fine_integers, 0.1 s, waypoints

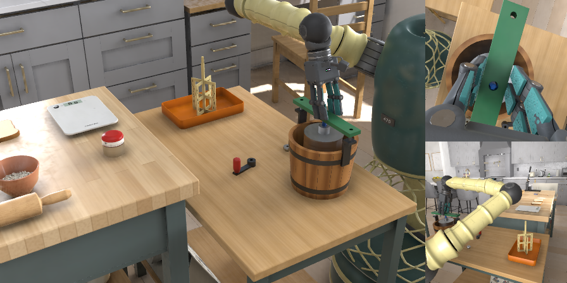R 539 85 252, 0 32 -95, 100 0 0, 40. Camera 1530 1201 1010, -42 -76 -50, -87 50 -2
53900,8503,25156,-20374,-20443,-3361,3962

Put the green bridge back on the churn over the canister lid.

53958,8467,24921,-20522,-20333,-3319,2976
